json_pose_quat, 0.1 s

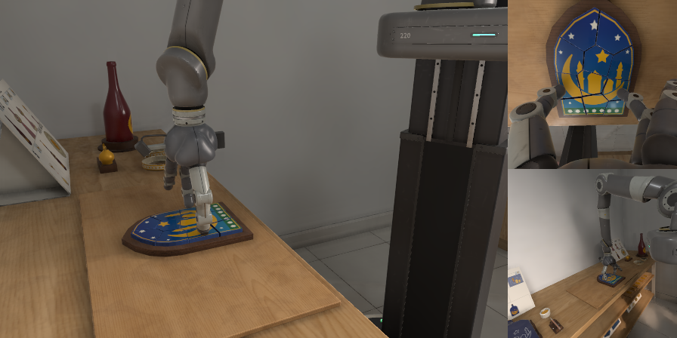R 430 -317 58, -1 -2 -100, -44 -90 2, 95, tips 0 -62 178, 30 123 159, 0 56 179, -30 118 163. Camera 904 282 387, -70 -64 -31, -68 74 -1
{"arm": {"position": [0.430, -0.317, 0.058], "rotation": [0.010, 0.974, -0.226, -0.005], "gripper": 0.095, "thumb": [0.000, -0.062, 0.178], "index": [0.030, 0.123, 0.159], "middle": [0.000, 0.056, 0.179], "ring": [-0.030, 0.118, 0.163]}}

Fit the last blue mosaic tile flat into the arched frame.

{"arm": {"position": [0.424, -0.324, 0.083], "rotation": [0.033, 0.971, -0.235, 0.005], "gripper": 0.096, "thumb": [0.000, -0.060, 0.176], "index": [0.030, 0.125, 0.157], "middle": [0.000, 0.056, 0.178], "ring": [-0.030, 0.121, 0.160]}}
